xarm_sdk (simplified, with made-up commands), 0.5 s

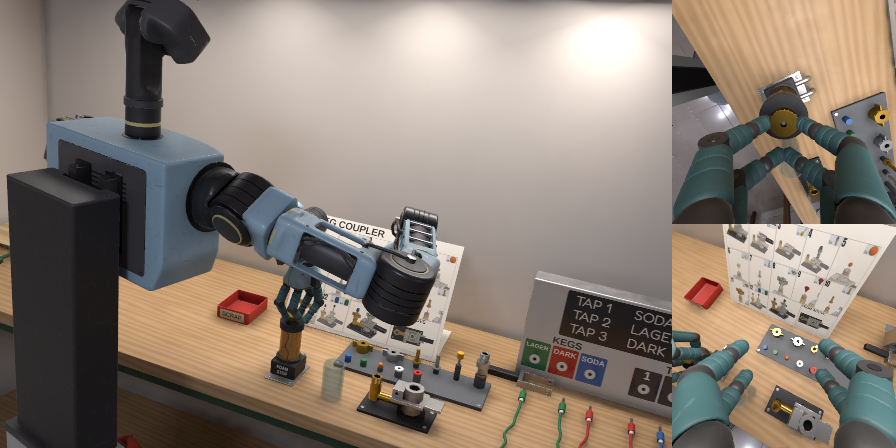R 522 -274 1135, 49 42 -76, 65 -76 0, 72, tips 19 -44 131, 19 44 131, -19 44 131, -19 -44 131. L 407 -111 1014, 0 0 -100, 99 -17 0, 22, tips 18 19 130, 19 -20 130, -19 -5 126, -19 5 126. Base. Camera -719 -968 1730, 78 54 -33, 60 -79 11
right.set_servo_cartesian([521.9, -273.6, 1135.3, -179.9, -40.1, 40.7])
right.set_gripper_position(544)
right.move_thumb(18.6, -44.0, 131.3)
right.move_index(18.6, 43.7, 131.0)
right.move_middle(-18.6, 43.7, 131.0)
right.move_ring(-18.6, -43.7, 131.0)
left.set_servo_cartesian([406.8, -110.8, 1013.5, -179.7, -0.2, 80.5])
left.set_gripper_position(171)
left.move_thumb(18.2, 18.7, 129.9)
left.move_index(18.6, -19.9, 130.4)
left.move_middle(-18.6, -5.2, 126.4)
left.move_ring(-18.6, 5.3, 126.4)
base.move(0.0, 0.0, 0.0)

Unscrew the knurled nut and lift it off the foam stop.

right.set_servo_cartesian([521.8, -273.7, 1135.3, -179.9, -40.1, 40.7])
right.set_gripper_position(547)
right.move_thumb(18.6, -43.8, 130.5)
right.move_index(18.6, 44.0, 130.7)
right.move_middle(-18.6, 44.0, 130.7)
right.move_ring(-18.6, -44.0, 130.7)
left.set_servo_cartesian([415.1, -110.1, 1013.1, -179.9, 0.1, 108.8])
left.set_gripper_position(55)
left.move_thumb(18.3, -1.3, 121.9)
left.move_index(18.6, 12.1, 114.4)
left.move_middle(-18.6, 10.8, 116.4)
left.move_ring(-18.6, -10.8, 116.4)
base.move(-0.2, 0.0, 0.0)
